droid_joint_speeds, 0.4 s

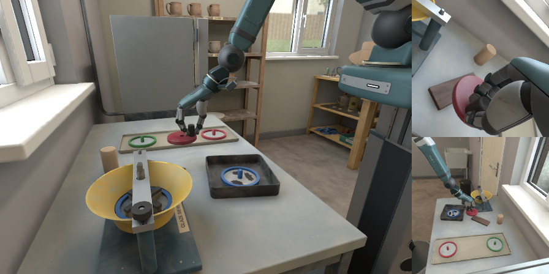R joints -3 43 111 -12 1, 621 46 969, 1 1 -100, 100 4 1, 12, tips 15 34 124, 23 61 126, 6 61 125. Torso joints 774. Camera 564 688 1198, 2 -93 -36, -100 -2 -1

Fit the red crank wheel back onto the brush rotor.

[-0.33, -0.16, -0.19, 0.32, 0.03, 1.00, 0.000, 0.000, 0.000, 0.000, 0.000, 0.000, 0.000, 0.000, 0.000, 0.000]
